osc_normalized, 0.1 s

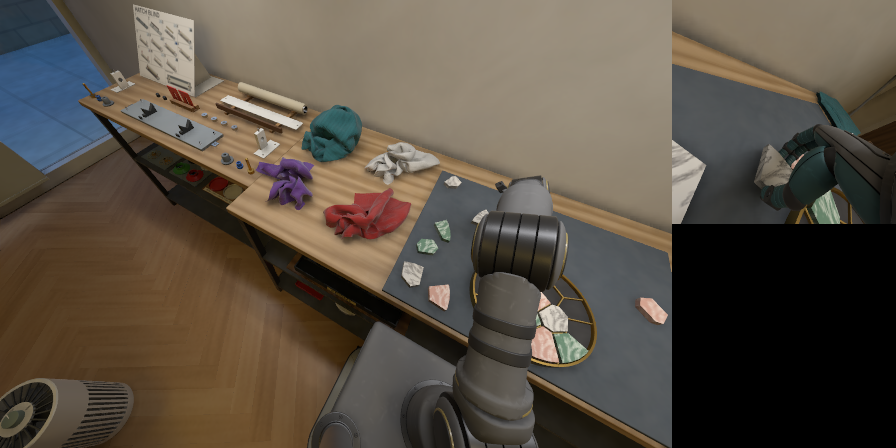R 592 -57 46, 0 0 -100, 54 -84 -1, 38, tips 12 14 104, 18 65 105, 3 64 105. Base. Camera 2 196 635, 49 29 -82, 51 -86 0

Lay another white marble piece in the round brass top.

[-0.050, -0.011, 0.029, 0.001, -0.001, 0.225, 0.43, 0.000, 0.011, 0.002, 0.000, 0.000, 0.000, 0.000, 0.000, 0.000, 0.000, 0.000, 0.000]
